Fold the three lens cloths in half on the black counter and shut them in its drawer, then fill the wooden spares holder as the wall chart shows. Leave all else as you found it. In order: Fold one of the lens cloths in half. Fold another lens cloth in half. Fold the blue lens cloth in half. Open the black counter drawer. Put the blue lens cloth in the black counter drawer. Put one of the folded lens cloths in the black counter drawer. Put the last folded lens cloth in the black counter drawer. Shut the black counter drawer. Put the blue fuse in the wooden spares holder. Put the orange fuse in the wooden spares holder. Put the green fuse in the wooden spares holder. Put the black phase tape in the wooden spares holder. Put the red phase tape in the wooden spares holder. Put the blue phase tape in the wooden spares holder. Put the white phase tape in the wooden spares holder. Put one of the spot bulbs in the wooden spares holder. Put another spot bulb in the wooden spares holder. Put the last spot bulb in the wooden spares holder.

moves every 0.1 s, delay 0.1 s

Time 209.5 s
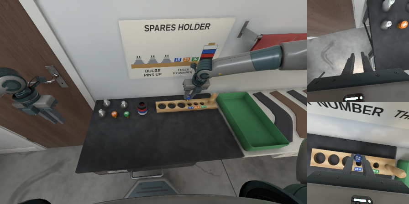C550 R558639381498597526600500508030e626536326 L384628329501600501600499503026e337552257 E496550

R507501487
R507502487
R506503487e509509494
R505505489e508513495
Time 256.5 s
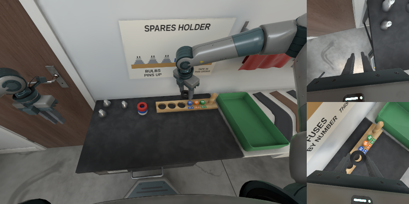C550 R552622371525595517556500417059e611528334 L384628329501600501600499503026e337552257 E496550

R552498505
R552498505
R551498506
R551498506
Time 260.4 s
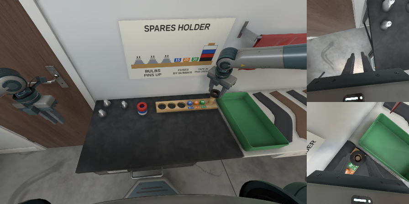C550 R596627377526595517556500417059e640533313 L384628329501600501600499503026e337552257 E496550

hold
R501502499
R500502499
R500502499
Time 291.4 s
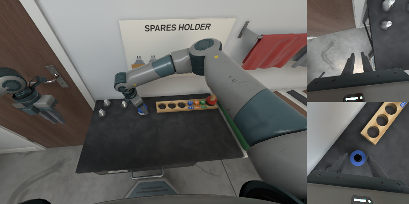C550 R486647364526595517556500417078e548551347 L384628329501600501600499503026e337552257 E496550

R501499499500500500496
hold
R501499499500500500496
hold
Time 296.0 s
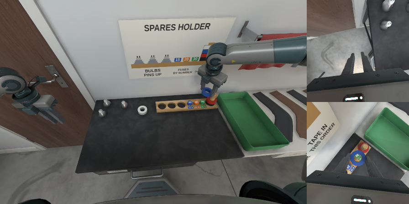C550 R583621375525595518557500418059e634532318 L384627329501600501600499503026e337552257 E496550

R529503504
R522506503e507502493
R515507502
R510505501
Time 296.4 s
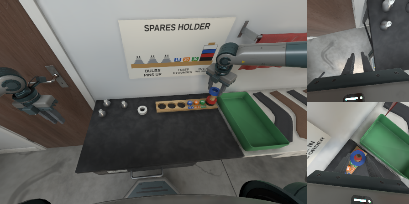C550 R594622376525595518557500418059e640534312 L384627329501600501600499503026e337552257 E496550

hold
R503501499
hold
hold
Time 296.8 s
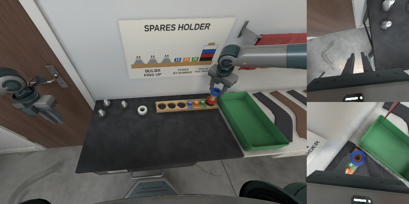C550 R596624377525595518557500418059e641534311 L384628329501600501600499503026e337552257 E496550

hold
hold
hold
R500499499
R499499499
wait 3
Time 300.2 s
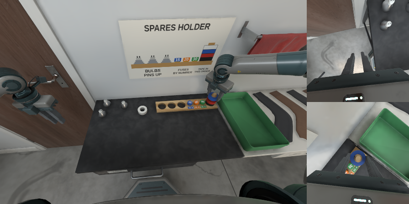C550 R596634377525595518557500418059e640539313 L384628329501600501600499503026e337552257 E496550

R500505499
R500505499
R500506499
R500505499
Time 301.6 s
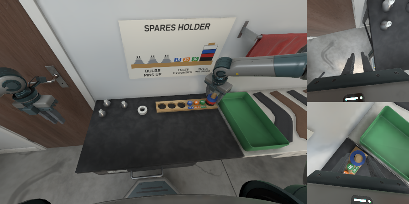C550 R596637377525595518557500418077e639540314 L384628329501600501600499503026e337552257 E496550

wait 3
R500497499
R500494499
R500489499
R500484498
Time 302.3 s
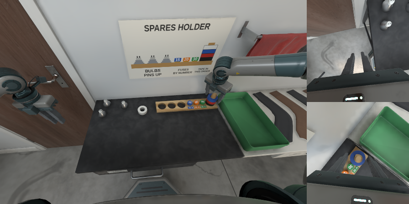C550 R596636377525595518557500418078e640540314 L384628329501600501600499503026e337552257 E496550

R500476498
R499471497
R495473495
R489480493
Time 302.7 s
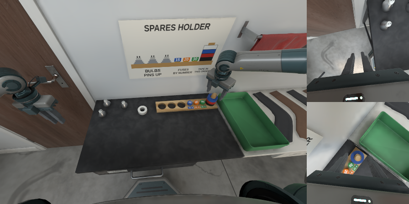C550 R596628376525595518557500418078e641537312 L384628329501600501600499503026e337552257 E496550

R481489493
R473495494
R464499493e477494522
R457500493
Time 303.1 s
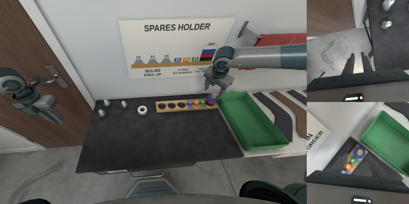C550 R589624374525595518557500418078e639535314 L384628329501600501600499503026e337552257 E496550

R450500493
R446500493
R443500493
R441500493
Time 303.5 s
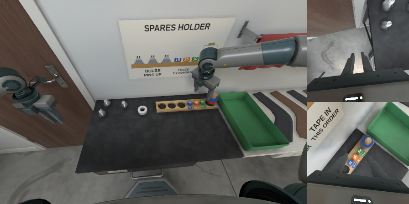C550 R572624372526595518557500418078e629533323 L384628329501600501600499503026e337552257 E496550

R441500493e452499531
R441500493e450498529
R444500494
R447501493
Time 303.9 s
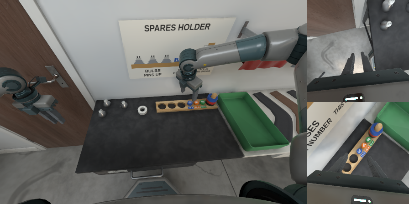C550 R552625371526595518557500418078e613533333 L384628329501600501600499503026e337552257 E496550

R450502493
R452503493
R452505493
R452507493
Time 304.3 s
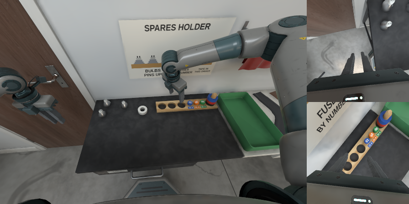C550 R534625368526595518557500418078e598533341 L384628329501600501600499503026e337552257 E496550

R452509493e454507513
R452511493e453507511
R453513492e451512510
R453515493e452513508
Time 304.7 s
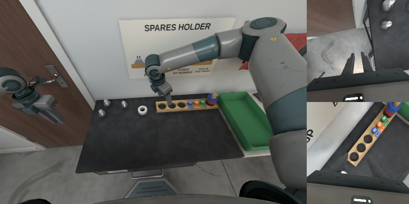C550 R518629367526595518557500418078e582535345 L384627329501600501600499503026e337552257 E496550

R454516493e454515506
R455518494
R457518494
R460517495
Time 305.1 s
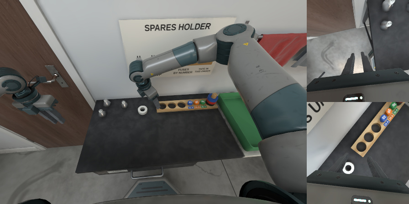C550 R502635365526595517557500418078e566540348 L384627329501600501600499503026e337552257 E496550

R465516496
R471515497
R477514498
R483513498
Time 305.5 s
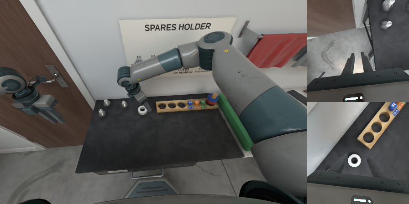C550 R490640364526595517557500418078e553546348 L384627329501600501600499503026e337552257 E496550

R488510499
R493507499
R497503499
hold
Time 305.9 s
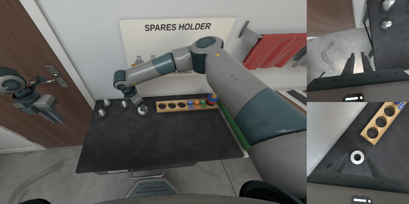C550 R486644364526595518557500418078e548549347 L384627329501600501600499503026e338552257 E496550

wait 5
R502499500
hold
hold
hold
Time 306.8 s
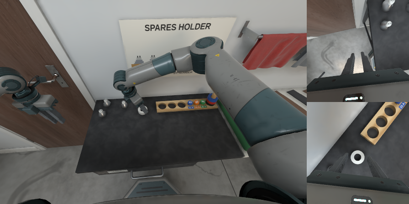C550 R486644364525595518557500418078e548549347 L384627329501600501600499503026e337552257 E496550

R501500499
R501502499
R501505499
R501507499
R501508499
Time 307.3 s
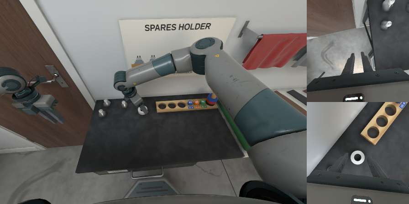C550 R486645364525595518557500418078e548550347 L384627329501600501600499503026e337552257 E496550

R501509499
R501509499
R501509499
R501507499
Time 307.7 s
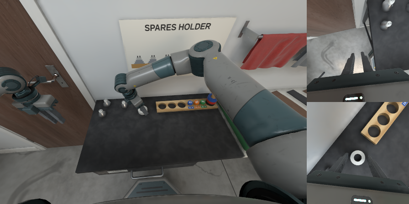C550 R486649364526595518557500418078e547552347 L384627329501600501600499503026e337552257 E496550

R501505500
R501503500
hold
hold
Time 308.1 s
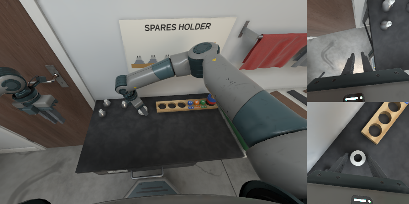C550 R486651364526595518557500418078e547554347 L384627329501600501600499503026e337552257 E496550

hold
R501499499500500500496
hold
R501499499500500500496
R501499499500500500496
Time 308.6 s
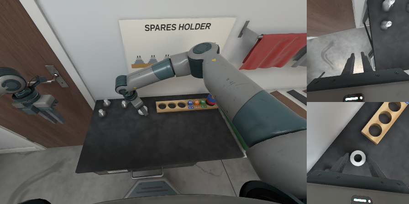C550 R486651364526595518557500418074e547554347 L384627329501600501600499503026e337552257 E496550

R501499499500500500496
R501499499500500500496
R501499499500500500496
R500499499500500501496
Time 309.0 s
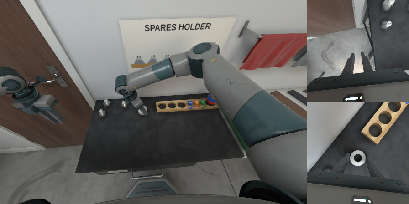C550 R486651364526595518557500418066e547554347 L384627329501600501600499503026e337552257 E496550

R500499499500500501496
R501499499500500500496
R501499499500500500496
R501499499500500500496
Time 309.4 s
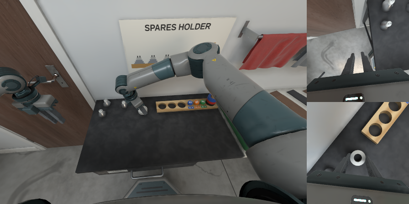C550 R486651364525595517557500418058e547554347 L384627329501600501600499503026e337552257 E496550

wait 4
R501496499
R501493499
R502486499
R502481499
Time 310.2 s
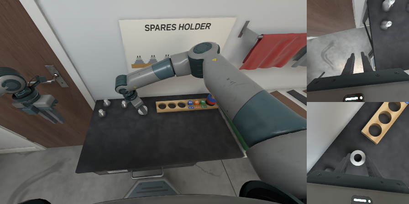C550 R486650364525595517557500418057e547553347 L384627329501600501600499503026e337552257 E496550

R504476500
R506474499
R512473500
R519472501
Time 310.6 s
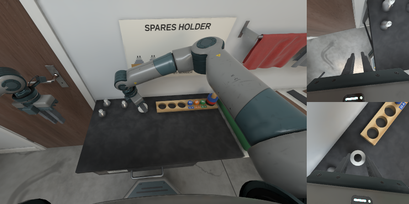C550 R486643364525595518557500418057e549549348 L384627329501600501600499503026e337552257 E496550

R529474501
R538475503
R546477503
R552478504
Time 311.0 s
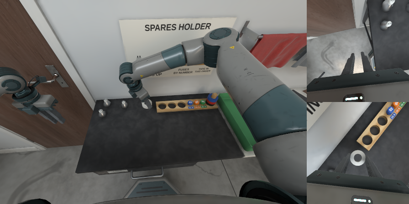C550 R495635364525595518557500418057e559542348 L384627329501600501600499503026e338552257 E496550

R556481504
R558483505e551485493
R559486505e553485490
R558487505
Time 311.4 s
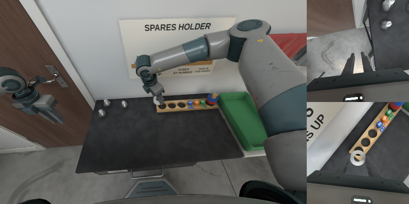C550 R512628366525595518557501418057e576537347 L384627329501600501600499503026e337552257 E496550

R556490504
R553491504
R551492505
R550493505
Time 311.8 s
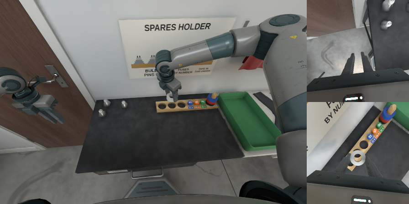C550 R531624368525595518557500418057e594533342 L384627329501600501600499503026e337552257 E496550

R550494505
R551494504
R552494504e539497479
R552495505e537495478
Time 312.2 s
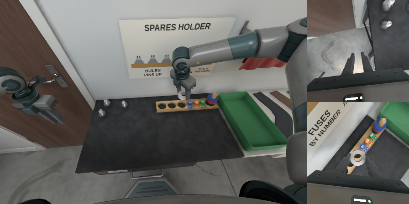C550 R548622370525595517557500418057e609532335 L384627329501600501600499503026e337552257 E496550

R551495505e536497477
R551496505
R551496505
R551496505
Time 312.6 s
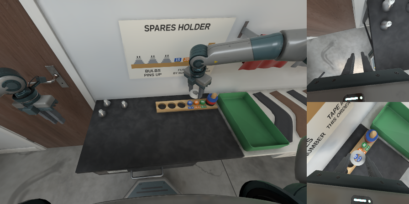C550 R565621372525595517557500418057e623531327 L384628329501600501600499503026e337552257 E496550

R550497505
R548498505
R543500505
R538503505
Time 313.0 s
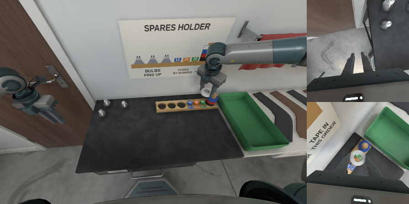C550 R582621374525595517557500418057e634533318 L384628329501600501600499503026e337552257 E496550

R531505504e513503487
R525506503
R517504502
R511503501
